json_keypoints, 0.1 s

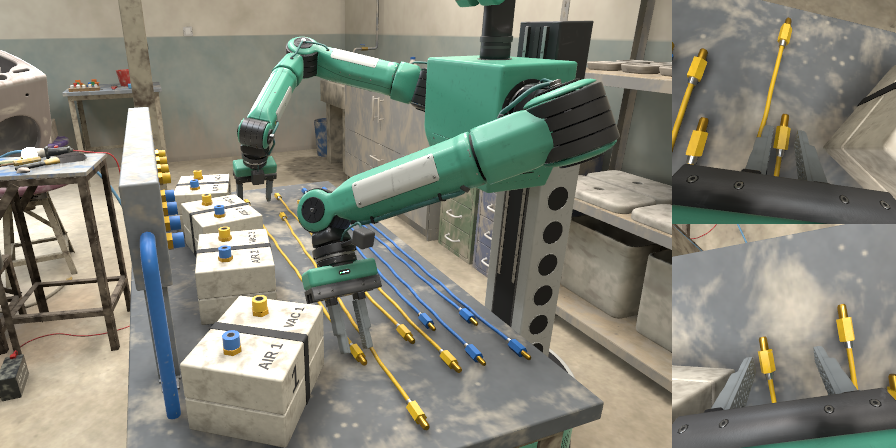R 610 -280 821, 1 -34 -94, -100 -2 0, 68. L 608 474 823, -2 57 -82, 100 3 0, 26. Base. Camera 853 1073 1270, -32 -88 -36, -94 34 -1
{"right": {"points": [609.1, -239.0, 934.2, 654.0, -278.7, 821.2, 565.6, -280.7, 821.4]}, "left": {"points": [610.6, 405.5, 921.5, 631.3, 474.4, 822.8, 585.4, 472.9, 822.8]}, "base": [0.0, 0.0, 0.000]}

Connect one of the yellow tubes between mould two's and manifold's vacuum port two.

{"right": {"points": [608.6, -239.2, 926.4, 653.6, -278.9, 813.5, 565.2, -281.0, 813.6]}, "left": {"points": [610.1, 405.3, 913.4, 630.9, 474.1, 814.6, 585.0, 472.7, 814.6]}, "base": [-0.1, 0.0, 0.000]}
